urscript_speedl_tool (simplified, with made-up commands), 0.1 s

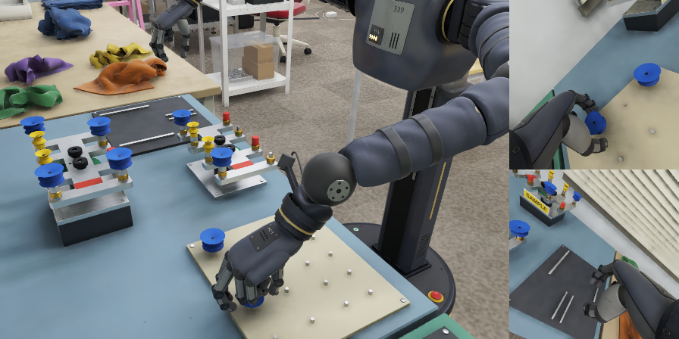R -214 365 1187, 1 100 0, -87 0 -49, 37, tips 15 21 124, 24 72 125, 6 73 125, -10 40 66, -21 39 59. L 0 518 486, 1 100 0, 94 -1 34, 55, tips 16 -12 125, 24 -82 126, 6 -81 125, -10 -41 66, -21 -39 60. Base. Camera 547, 0 52 85, 100 -1 0

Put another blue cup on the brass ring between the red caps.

right: speedl(in_tool([0.000, 0.000, 0.000, 0.00, 0.00, 0.00]), a=5)
right: rq_move(157)
right: set_thumb([0.000, 0.000, 0.000])
right: set_index([0.000, 0.000, 0.000])
right: set_middle([0.000, 0.000, 0.000])
right: set_ring([0.000, 0.000, 0.000])
right: set_little([0.000, 0.000, 0.000])
left: speedl(in_tool([0.000, 0.000, 0.000, 0.00, 0.00, 0.00]), a=5)
left: rq_move(115)
left: set_thumb([-0.005, -0.020, 0.000])
left: set_index([0.005, 0.011, 0.007])
left: set_middle([0.000, 0.028, -0.008])
left: set_ring([0.000, 0.000, 0.000])
left: set_little([0.000, 0.000, 0.000])
set_base([0.000, 0.000, 0.00])
